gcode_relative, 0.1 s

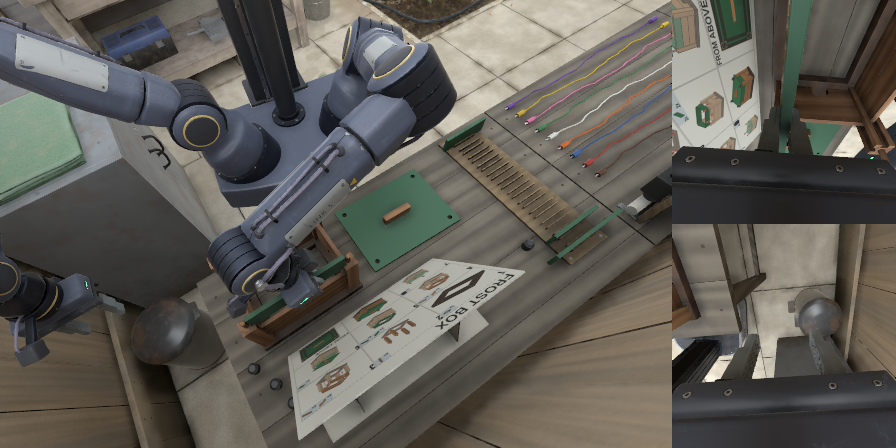R 340 -500 200, 0 0 -100, 17 -99 0, 56. L 433 -103 187, -6 33 -94, -99 -17 1, 8. Base. Camera 646 -93 777, -46 11 -88, 39 92 -9

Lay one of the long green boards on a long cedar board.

T2 G91 G1 X0.2 Y0.0 Z-9.0 A0.0 B0.0 C0.0 S0.5
